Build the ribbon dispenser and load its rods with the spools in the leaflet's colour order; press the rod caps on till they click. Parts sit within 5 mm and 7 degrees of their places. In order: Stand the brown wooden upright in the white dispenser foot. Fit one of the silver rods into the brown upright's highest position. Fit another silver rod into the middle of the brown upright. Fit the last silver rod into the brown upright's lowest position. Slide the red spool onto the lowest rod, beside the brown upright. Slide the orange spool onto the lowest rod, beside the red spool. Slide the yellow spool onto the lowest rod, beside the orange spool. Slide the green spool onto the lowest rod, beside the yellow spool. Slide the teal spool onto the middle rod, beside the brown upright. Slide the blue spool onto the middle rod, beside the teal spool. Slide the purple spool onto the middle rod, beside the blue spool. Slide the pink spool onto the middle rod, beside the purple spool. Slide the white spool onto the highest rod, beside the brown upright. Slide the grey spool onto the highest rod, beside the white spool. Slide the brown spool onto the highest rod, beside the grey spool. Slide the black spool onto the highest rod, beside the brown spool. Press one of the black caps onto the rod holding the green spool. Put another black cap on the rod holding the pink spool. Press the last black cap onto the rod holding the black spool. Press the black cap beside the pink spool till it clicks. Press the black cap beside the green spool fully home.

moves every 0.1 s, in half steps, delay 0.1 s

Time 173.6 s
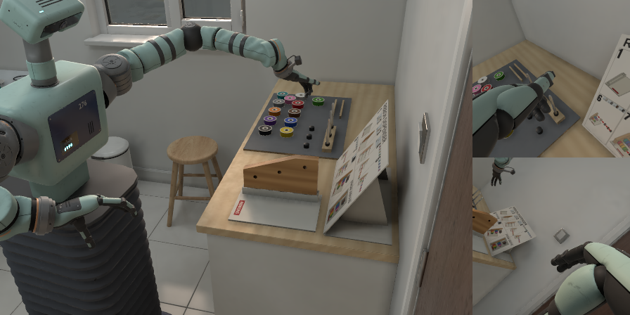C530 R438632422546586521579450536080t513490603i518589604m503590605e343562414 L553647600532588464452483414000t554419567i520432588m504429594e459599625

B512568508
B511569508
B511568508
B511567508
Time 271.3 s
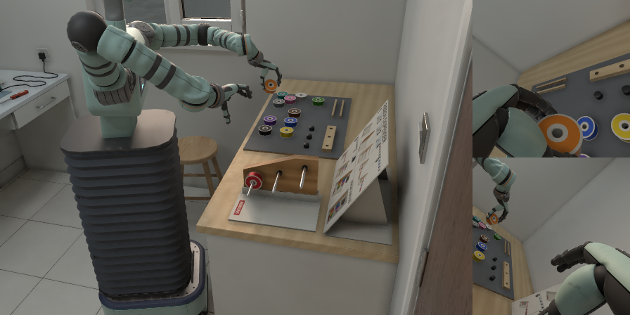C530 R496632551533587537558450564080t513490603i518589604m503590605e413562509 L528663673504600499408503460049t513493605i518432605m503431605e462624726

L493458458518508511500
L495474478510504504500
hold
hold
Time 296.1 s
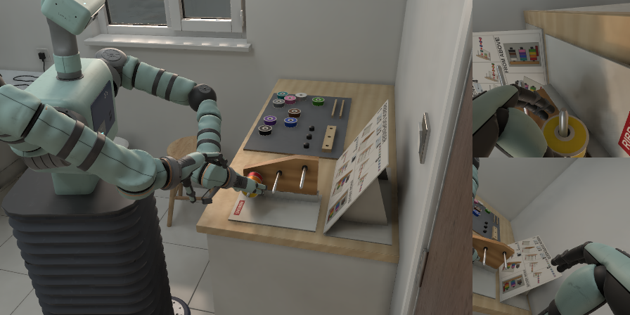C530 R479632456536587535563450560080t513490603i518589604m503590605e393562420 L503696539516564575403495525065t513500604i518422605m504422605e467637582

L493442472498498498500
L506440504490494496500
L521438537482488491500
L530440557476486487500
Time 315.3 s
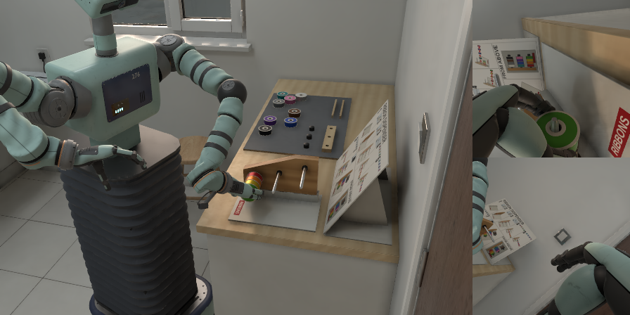C530 R432632464549587508585450514080t513490603i518589604m503590605e341562484 L501699537517564575404494527054t513489604i518422607m503423605e492629571

Lt500503500
Lt500509500i500497499m500499500
hold
hold
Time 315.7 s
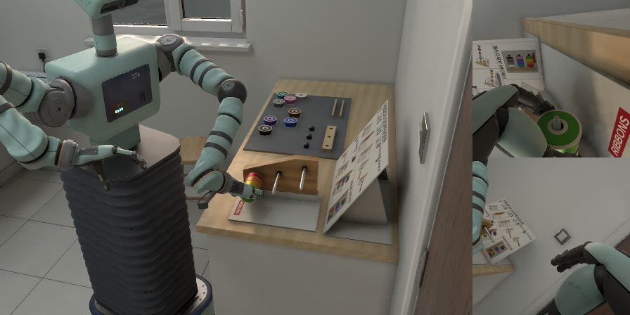C530 R432632464549587508585450514080t513490603i518589604m503590605e341562484 L501699537517564575404494527062t513495605i518419607m503421605e492629571

L496486492
L491468472
L491452462
L495442466498500500500t500501500i500498498
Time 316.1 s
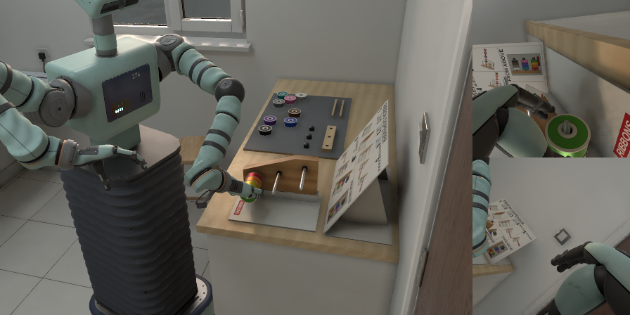C530 R432632464549587508585450514080t513490603i518589604m503590605e341562484 L500695533517564575404494527065t513499604i518421607m503421605e490627569

L515440482490498502500i500497498
L544444505478494503500i500501499e549464540
L567450524468492503500i500502499e570472566
L575454533464492503500e569476578
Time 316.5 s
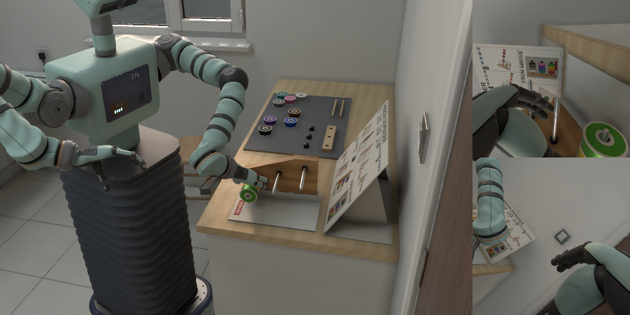C530 R432633464550586508585450514080t513490603i518589604m503590605e341562484 L504684529515570569403495526067t513500604i518419606m503421605e494619570

L575456533464492503500e561482582
L573456530466492503500e553488586
L571456530466492503500
L573456530464492501500
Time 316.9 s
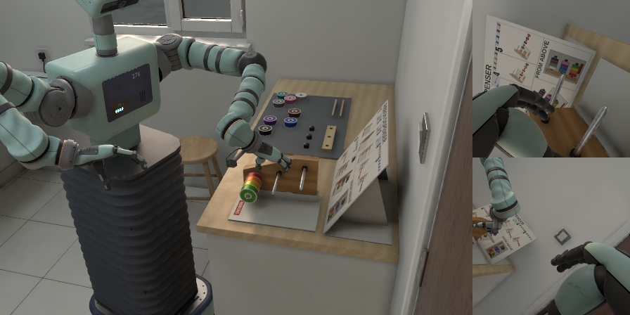C530 R432632464549586508585450514080t513490603i518589604m503590605e341562484 L522674535509589545402500520066t513500604i518422605m503421605e508614589

L573458532464492501500
L573458532464492503500
L573458532464492503500
L575458533464492503500
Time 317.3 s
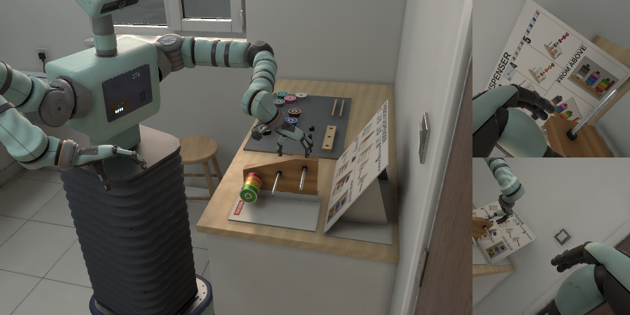C530 R432632464550586508585450514080t513490603i518589604m503590605e341562484 L538665541505598520401503513066t513500604i518422605m503421605e515613608

L567460530468494503500
L557466526474494501500
L537478517482496499500
L516488509490498500500
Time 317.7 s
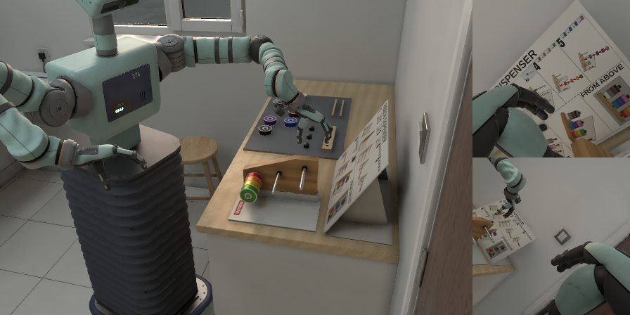C530 R432632465549587508585450514080t513490603i518589604m503590605e341562484 L552658546503600498400503508066t513500604i518422605m503421605e517612623

hold
L498498502500500500500
hold
B500501502
B499505510
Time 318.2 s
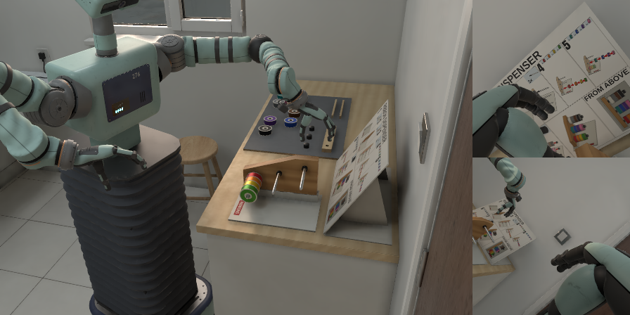C530 R432632464549587508585450514080t513490603i518589604m503590605e341562484 L554657546503600495400503508066t513500604i518422605m503421605e517612625

B498512522
B497518533
B495523543
B494529553
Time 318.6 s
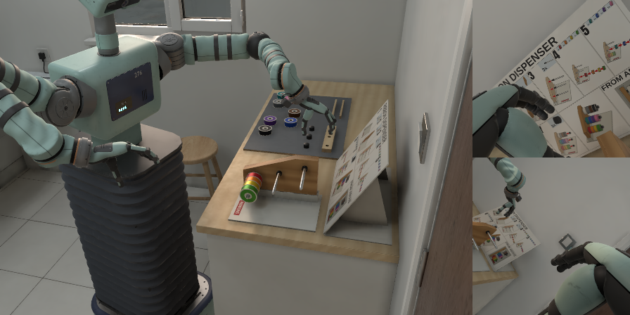C530 R439633468549586511585450518080t513490603i518589604m503590605e350562485 L556657556504600496400504503066t513500604i518422605m503421605e516612637

B493533561
B492536567
L496496502 B491538572
B490540575
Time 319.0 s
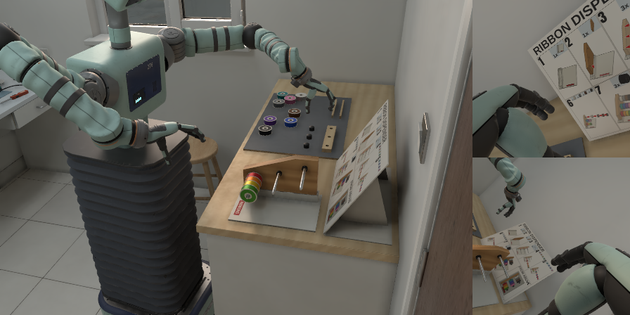C530 R464632491546587519580450532080t513490603i518589604m503590605e373562492 L564658597504600496401503486066t513500604i518422605m503421605e509612671

B490541577
B491541576
B491539574
B491537570
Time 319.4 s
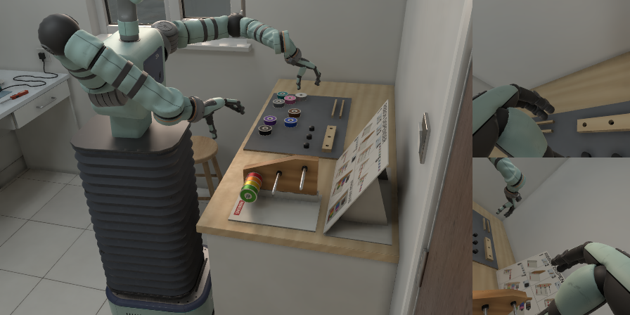C530 R492632531540587530569450552080t513490603i518589604m503590605e402562506 L561657660505600497408503461066t513500604i518422605m503421605e492612713

B492534564
B494531557
B495526548
B496520538
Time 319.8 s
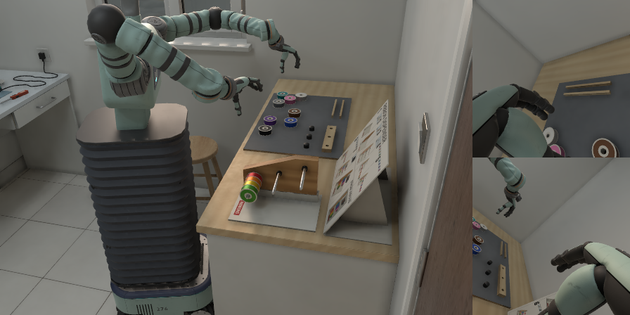C530 R505632567533587537558450565080t513490603i518589604m503590605e422562524 L548657706505600498418503443066t513500604i518422605m503421605e470612744

B497515528
B498509517
hold
hold
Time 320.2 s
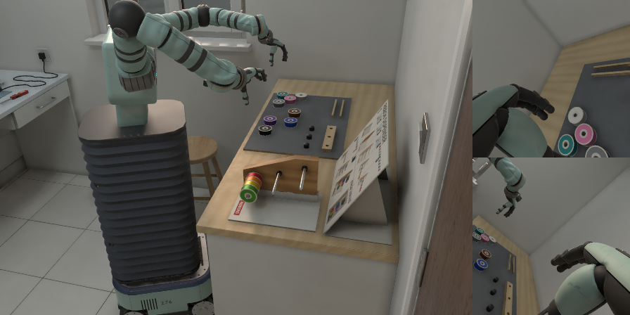C530 R510632583530587540552450570080t513490603i518589604m503590605e431562533 L539658726505600498423503436066t513500604i518422605m503421605e458612756

hold
hold
hold
hold
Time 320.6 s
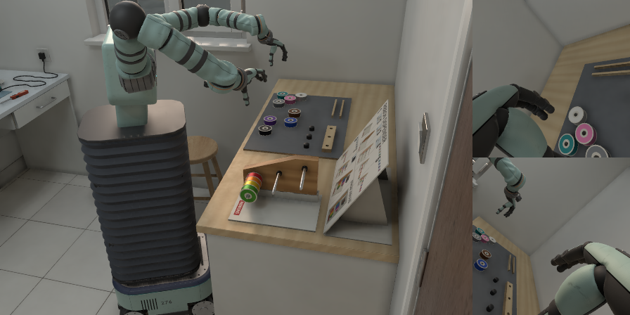C530 R510633582530586541552450569080t513490603i518589604m503590605e431562533 L539657725505600499423503436066t513500604i518422605m503421605e458612756

hold
hold
hold
L497520520492496492500t500504500i500496500m500497500
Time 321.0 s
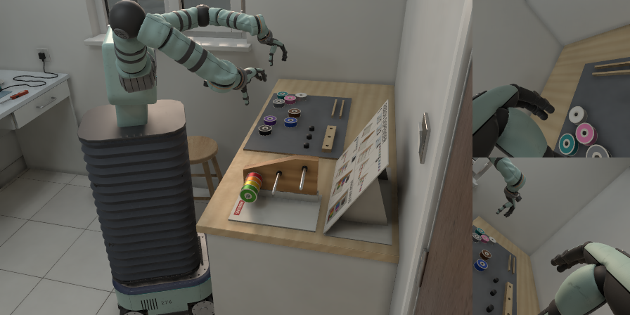C530 R510632583530587540552450570080t513490603i518589604m503590605e431562533 L539657726505600499423503436066t513500604i518422605m503421605e458612756

L499544544485492483500t500509500i500491500m500491500
L498558560479490479500t500509499i500491500m500491500
L498564568475488477500
L498568568475488475500
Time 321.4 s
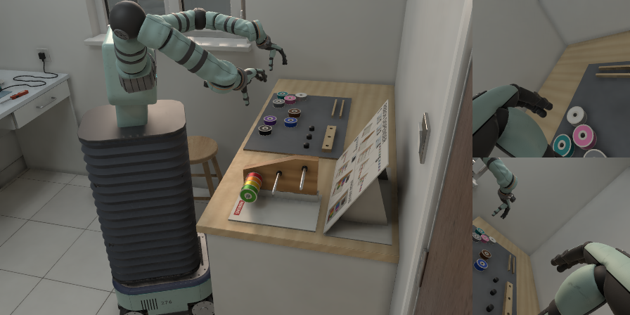C530 R510632582530586541552450569080t513490603i518589604m503590605e431562533 L540666733515598489427504432081t513507604i518413605m503414606e452618762

L500568566475488473500
L500568566475488473500
L498570566475488473500i500498499
L498570566477488473500
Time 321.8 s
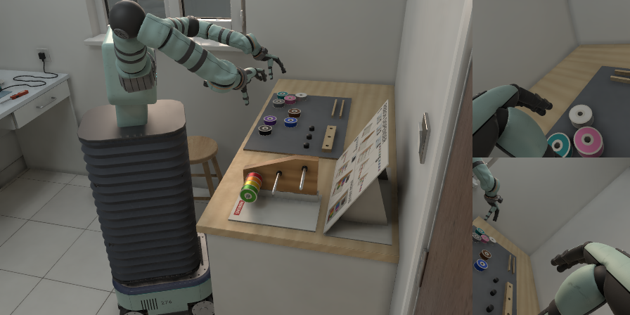C530 R510632583530587540552450570080t513490603i518589604m503590605e431562533 L541681747535590473434503425081t513509603i518414605m503412606e441627767

L500568566477488475500
L498560556479488477500e482548493
L499546542483490481500
L499524522
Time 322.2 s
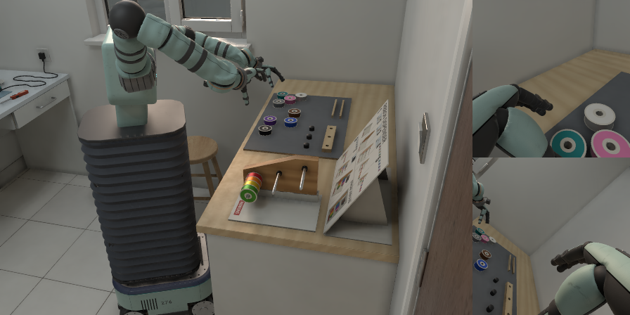C530 R510632583530587540552450570080t513490603i518589604m503590605e431562533 L541696761552577463442501419081t513509603i517415606m503412606e435638768

L498506508
hold
hold
L506510494t500493501i501500500m500502500
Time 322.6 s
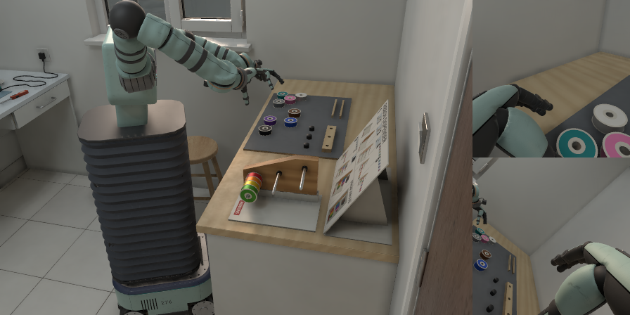C530 R510632583530587540552450570080t513490603i518589604m503590605e431562533 L541700764556573461443500418081t513509603i517415606m503412606e435641767

L514526488t500491501i500502500m500504500
L519532485500498498500i500502500m500504500
L519530485t500494500i500500499m500504500
L514528488t500495500i500498499m500504500
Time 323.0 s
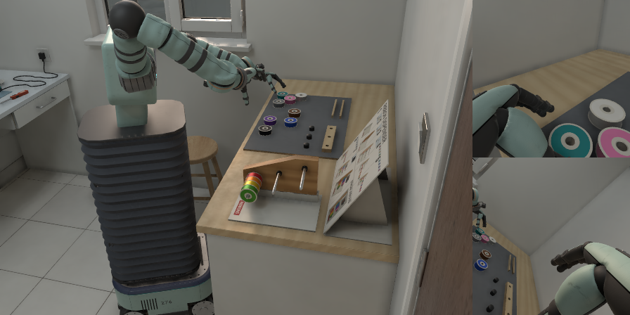C530 R510632583530587540552450570080t513490603i518589604m503590605e431562533 L544704762556573461443500418073t513502604i518419607m503415605e438645763

L512524488t499495500i500497498m500504500
L506514492t500494500i500492498m500505500
Lt500494500m500505500
Lt500495500m500505500
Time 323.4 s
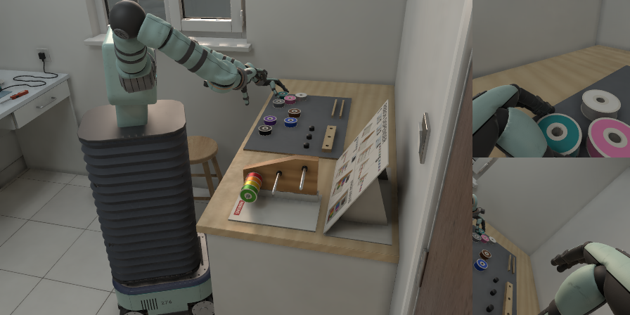C530 R510632583530587540552450570080t513490603i518589604m503590605e431562533 L547710760557572461444500417063t513496604i517420607m503420605e441650758

Lt500495500m500505500
Lt500496500m500505500
Lt500501500m500505500
Lt500496500i500503501m500501500
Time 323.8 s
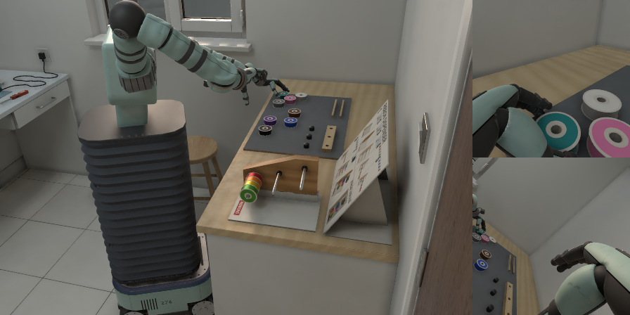C530 R510632583530587540552450570080t513490603i518589604m503590605e431562533 L547710760557572462444500417059t513491604i517413605m503425606e441650758

Lt500490500i500506502m500502500
Lt501485498i500509502m500503499
L498492500m500505499
L498472498i500505501m500508499
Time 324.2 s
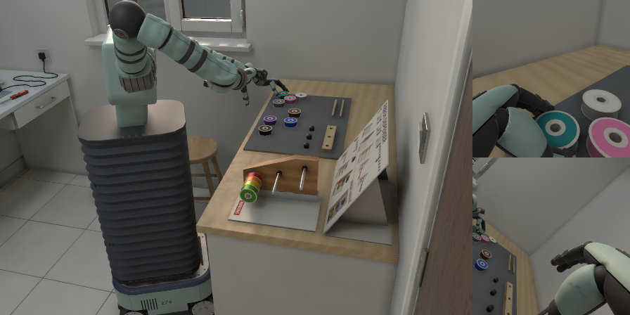C530 R510632583530587540552450570080t513490603i518589604m503590605e431562533 L547710760557572462444500417052t513486604i517420607m503423605e441650758

L498446496502500502500t499491499i500504501m501512499
L497430484508502506500
L493422468516506511500t499490499i500504500e505444524
L492418454521508517500i500503500m500510499
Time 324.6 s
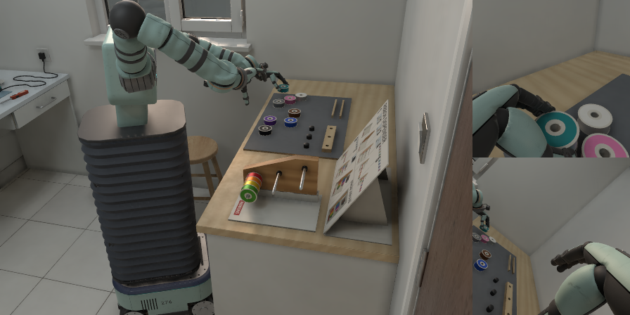C530 R510632583530587540552450570080t513490603i518589604m503590605e431562533 L547699757554576464443502418051t513487604i518422607m503425606e440644762

L490418448525508521500
L490418444527508523500
L492416444527508523500
L492416442527508523500
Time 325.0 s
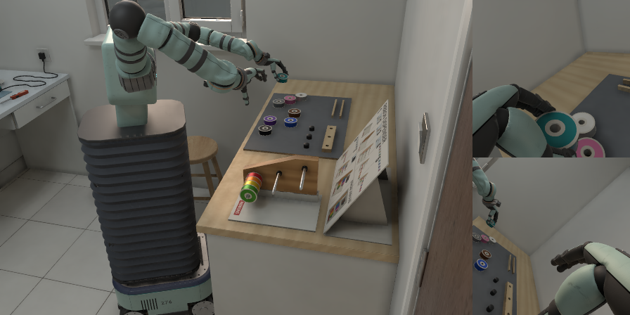C530 R510632583530587540552450570080t513490603i518589604m503590605e431562533 L545682747541589478438509422051t513487604i518424607m503425606e443632765

L492416444527508523500
L490416444527510525500e547448474
L490418444527508523500
L492428452525506519500
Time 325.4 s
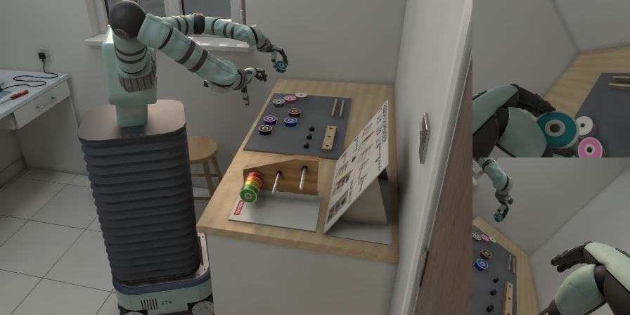C530 R510632583530587540552450570080t513490603i518589604m503590605e431562533 L543664735524597495431513429051t513487604i518424607m503425606e451622762

L495444460520506515500
L497468478510504510500
hold
hold
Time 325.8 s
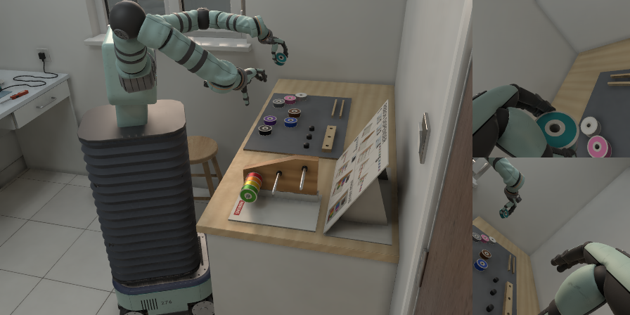C530 R510632582530587540552450569080t513490603i518589604m503590605e431562533 L542655728515599506428515433051t513487604i518424607m503425606e458615756

hold
hold
L498496500
B500498497
B500491489
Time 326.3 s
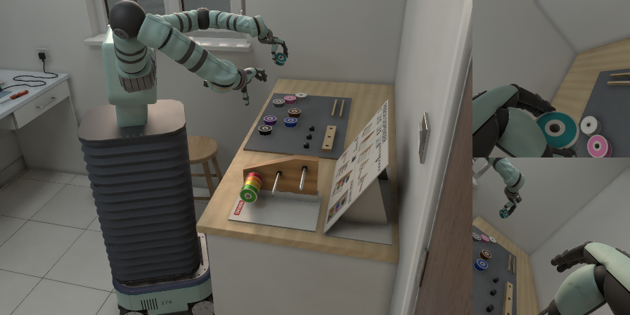C530 R510632583530587540552450570080t513490603i518589604m503590605e431562533 L542655729514599506428515433051t513487604i518424607m503425606e458615756

B501482477
B501472465
B500463454
B500456444
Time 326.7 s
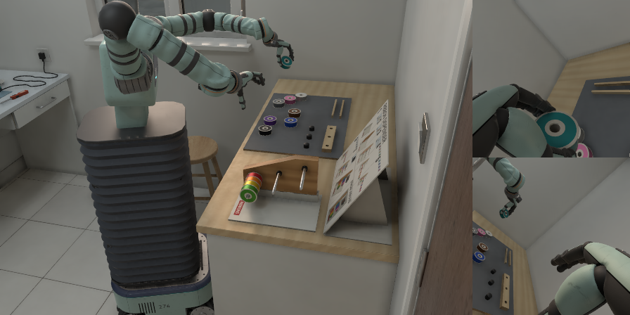C530 R506632570532587538556450566080t513490603i518589604m503590605e425562523 L548656713515599504423514437051t513487604i518424607m503425606e467615744

Lt499488498i499500500m502509499 B500450436
B500446431
B499443427
B499441424
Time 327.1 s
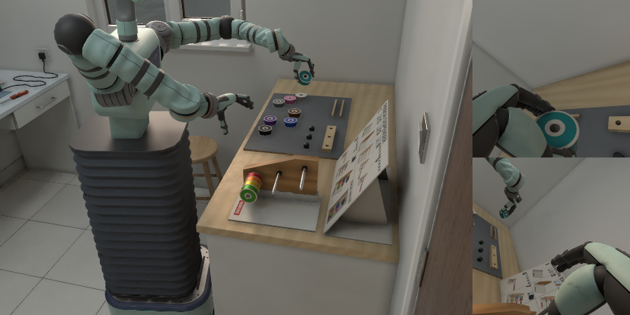C530 R493633528539587532568450554080t513490603i518589604m503590605e404562500 L561655661515599502413514453051t513487604i517423607m504424606e487615709

B499441424
L494494500500500498500 B499443427
L496496502 B499446432
B500452439
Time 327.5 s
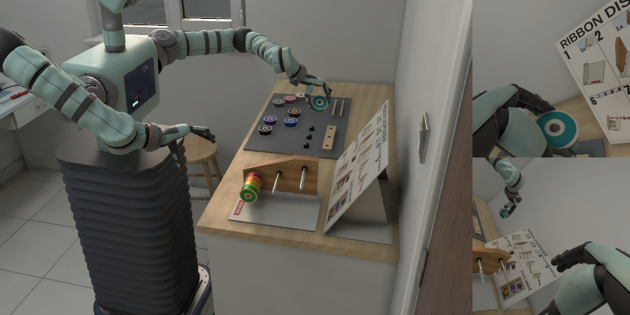C530 R467633483545586522578450537080t513490603i518589604m503590605e373562477 L563655597516599499404515474051t513487604i517423607m504424605e502615661

B500459447
B500466457
B501474468
B501484480
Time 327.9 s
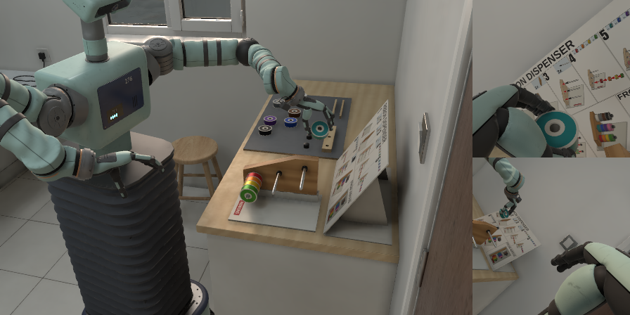C530 R443633458548586515583450525080t513490603i518589604m503590605e348562465 L556655556516599496402515489051t513487604i517423607m504424605e506615626

B500494491
hold
hold
hold
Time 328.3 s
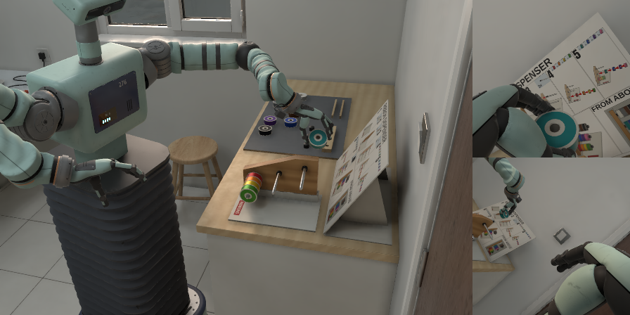C530 R435633450549586512584450520080t513490603i518589604m503590605e342562463 L553655542515599495401515494051t513487604i517423607m504424605e506615618

hold
Lt501489499i500501500m500510499
hold
hold
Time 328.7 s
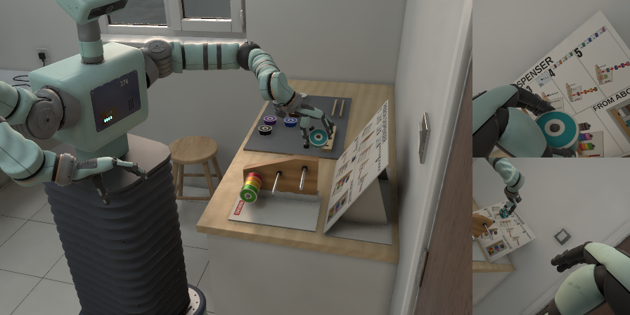C530 R435632451549587512584450521080t513490603i518589604m503590605e343562463 L553655543515599495401515494051t513487604i517423607m504424605e506615617

hold
L484506493510502500500
L469516479520506501500
L459520469526508501500
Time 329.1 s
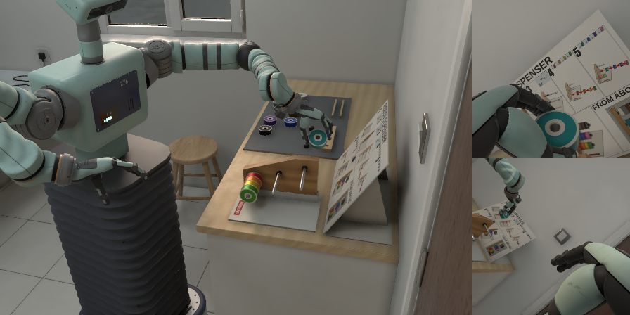C530 R435632451549587512584450521080t513490603i518589604m503590605e343562463 L552656542515599498401515495051t514487605i517423607m504424605e506615616

L453524466530508501500
L451524464532508501500
L453524466532510501500
L453524468532510501500
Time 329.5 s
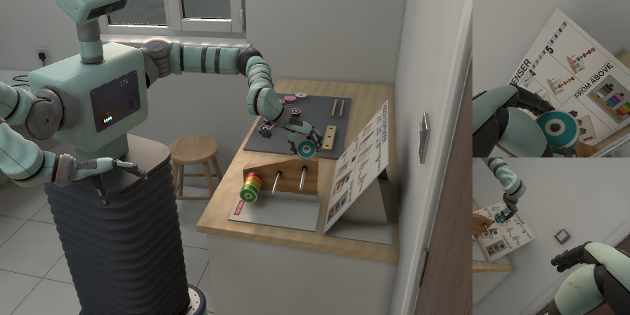C530 R435632451549587512584450521080t513490603i518589604m503590605e343562463 L542662535515597519401514505051t514487605i517423607m504424605e506617603

L453526468532508501500
L453526468532508501500t499489498m500510499
L453526468530510501500
L451526466530510501500
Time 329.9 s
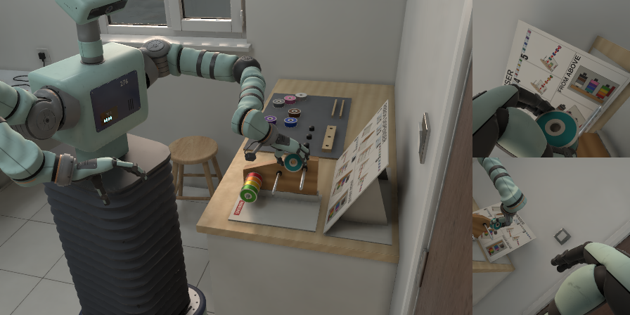C530 R435632451549587512584450521080t513490603i518589604m503590605e343562463 L532668528516590541402511515051t514487605i517423607m504424605e503619588

L453526468532508501500
L453528468532508501500
L453526468530510501500
L459520475524508501500
